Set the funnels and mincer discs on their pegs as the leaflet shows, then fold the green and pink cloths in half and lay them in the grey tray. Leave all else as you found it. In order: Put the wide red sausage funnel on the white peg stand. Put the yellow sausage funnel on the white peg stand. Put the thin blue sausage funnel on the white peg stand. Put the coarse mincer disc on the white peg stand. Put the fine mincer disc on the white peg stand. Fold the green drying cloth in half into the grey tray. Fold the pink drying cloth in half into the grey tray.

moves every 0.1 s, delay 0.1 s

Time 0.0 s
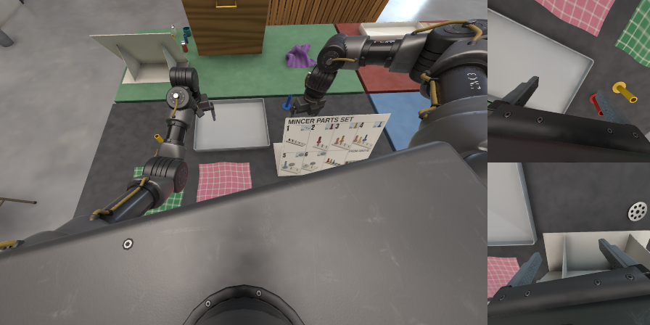C567 R565653364500600500597500524110e609558333 L451650361500600500403500475110e442615286 E485566

hold
E500490
E501469
E501446
E501436
E501449
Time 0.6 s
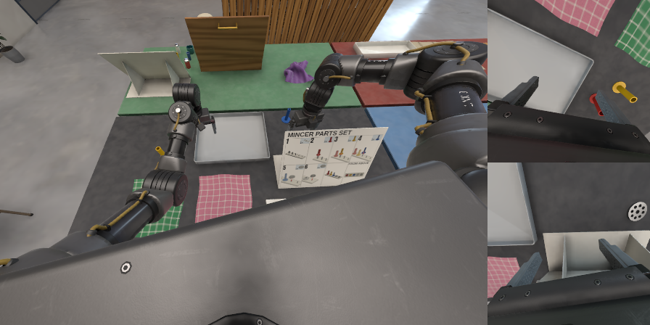C561 R565654362500600500597500524110e609560331 L452652359500600500403500476110e442617285 E486561

hold
hold
hold
hold
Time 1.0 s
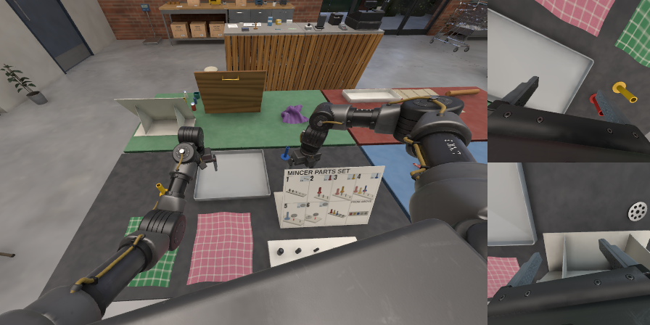C551 R566658360500600500597500523110e610563328 L452656357500600500403500476110e442621283 E486551

hold
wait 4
Le505500500
hold
R500498500500499500500 L499500499501500500460
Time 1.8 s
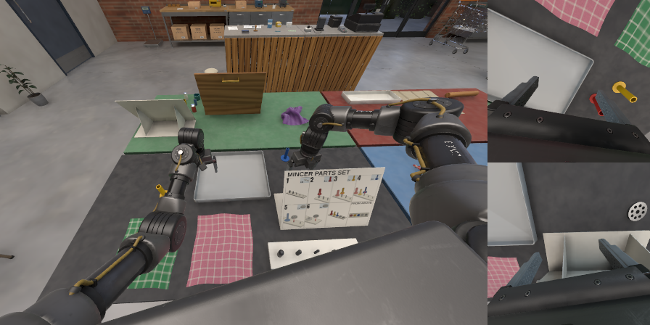C551 R566658360500600500597500523110e610563328 L453656357500600500403500476110e443621283 E486550

R500495500500497500500 L495499498503502501460
R501492501500493500500 L490498497506504502460
R502487505500487500500 L482497496510507503500e493515484
R504484509500483500500 L476496495514508504460
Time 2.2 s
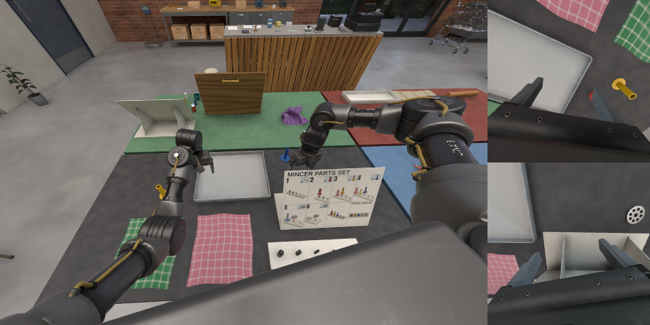C551 R566656360500600500596500530110e610563327 L450655356498600506402499480087e442623281 E486550

R507485514500481500500 L474495495516510505473
R509488517500481500500 L473495494516510506500
R509490518500480500500 L473495494515510507500
R509489518500480500500 L473495494515509507500
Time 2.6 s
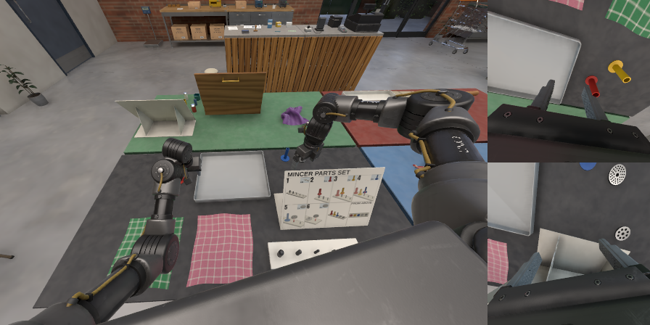C551 R569651366500600500585500553110e610559328 L440654355494596527400495493053e437631271 E486550

R509488518500481500500 L474494494515510508500
R509486516500481500500 L473494493516510509500
R508484514501480499500e496483503 L473493493516509509500
R506482509501480499500e496478502 L473494493515508509500
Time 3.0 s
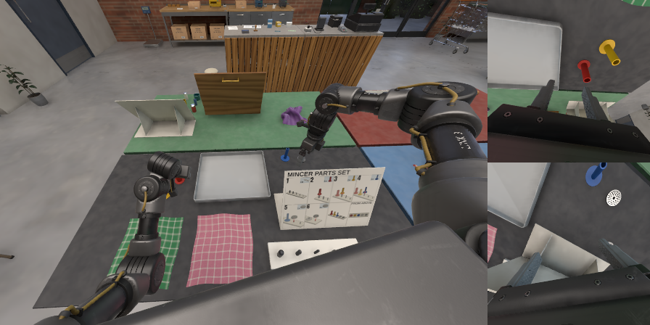C551 R573646372499600500567501574110e608555329 L429651352488587548401484504053e428638260 E486550

R504479503500481500500e498479500 L473494493515508510500
R502479497500481500500e503481497 L473494493515508511500
R499480490500480500500e507486495 L474494493515508511500
R496482486500480500500e508487494 L474496491512508510500
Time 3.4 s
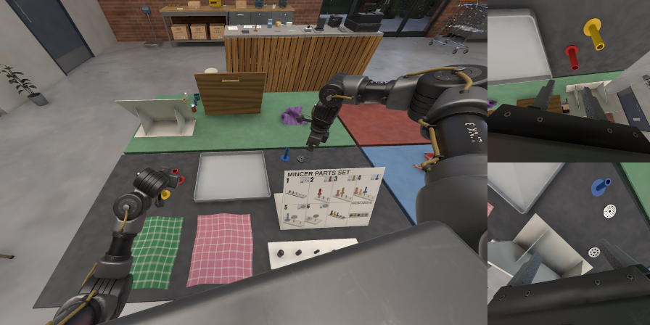C551 R574638373500600500545500589110e608547329 L419648350483573566405469510053e408639248 E486550

R494485483500480500500 L473499489507507509500e437472481
R494488483500482500500 L475500489502507507500e469487484
R495490485500485500500 L475499489496506505500e504505488
R497493487500487500500e502489497 L475501487492506504500e532520496
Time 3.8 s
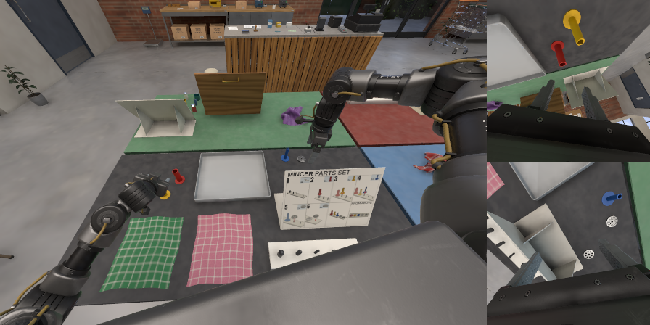C551 R572632367500600501520500598110e612543327 L409648346482565574411457516053e383630241 E486550

R497494488500487500500e501488497 L473503485490506504500e539520509
R496494488499487500500e501490497 L472505484490506505500e521507519
R494494487499487500500 L471506484490507505500e482484520
R494493487500487500500 L469506484489508505500e445461513
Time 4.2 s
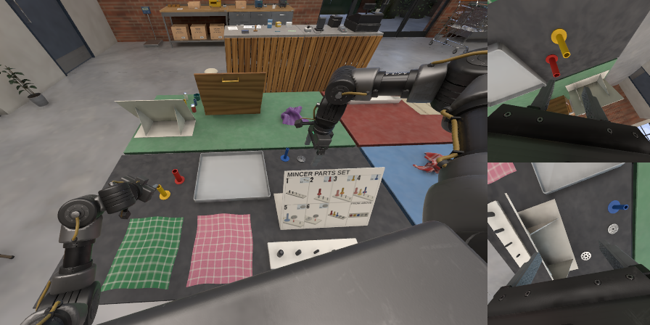C551 R570630362500600500502500600110e612539325 L398649340484572567416455529053e392635242 E486550

R493492485500485500500 L462506480486509505500e427446503
R493492483500485500500 L457508475485510505500e433443495
R495494485500487500500 L455507473484511505500e443445490
R497497490500491500500 L456507474484512504500e453449489
